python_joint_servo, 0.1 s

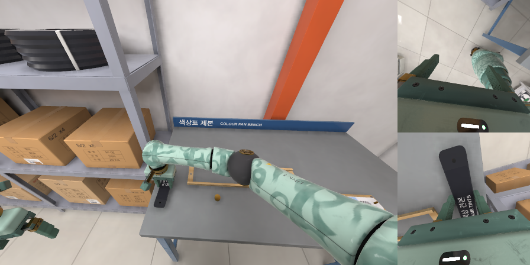R joints 69 -5 -83 62 94 -103 116, 472 68 29, 1 0 -100, 29 96 0, 45. L joints 27 91 -37 124 109 -92 62, 328 418 127, 0 0 -100, 0 -100 0, 110. Torso joints 367. Base. Head -11 39. Camera 140 -16 575, 76 -15 -63, -20 -98 0
right.servo_j([1.205, -0.089, -1.443, 1.084, 1.642, -1.803, 2.020])
right.gripper.move(0.045)
left.servo_j([0.470, 1.587, -0.637, 2.172, 1.909, -1.605, 1.087])
left.gripper.move(0.110)
torso.move(0.367)
base.move(0.000, 0.000, 0.000)
head.move(-0.200, 0.681)

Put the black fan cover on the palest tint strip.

right.servo_j([1.266, 0.009, -1.431, 1.269, 1.765, -1.921, 2.130])
right.gripper.move(0.037)
left.servo_j([0.470, 1.586, -0.637, 2.172, 1.909, -1.607, 1.089])
